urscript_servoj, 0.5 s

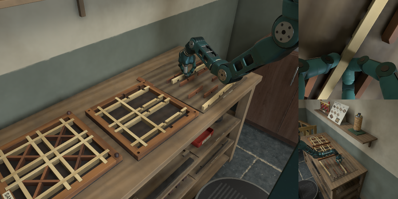R joints 20 33 72 4 -64 159, 600 -205 32, -1 -17 -98, -100 5 0, 7, tips 0 -22 152, 6 3 149, -6 4 149. Torso joints 656. Base. Camera -98 803 745, 57 -56 -60, -70 -71 0
servoj([0.3436, 0.5826, 1.2517, 0.0656, -1.1209, 2.7788])
rq_move(243)
set_thumb([0.000, -0.022, 0.152])
set_index([0.006, 0.003, 0.149])
set_middle([-0.006, 0.004, 0.149])
set_torso([0.656])
set_base([0.000, 0.000, 0.0000])

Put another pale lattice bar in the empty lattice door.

servoj([0.3437, 0.5912, 1.3054, 0.0638, -1.1827, 2.7832])
rq_move(242)
set_thumb([0.000, -0.001, 0.140])
set_index([-0.016, -0.010, 0.132])
set_middle([0.015, -0.009, 0.132])
set_base([0.000, 0.000, -0.0003])
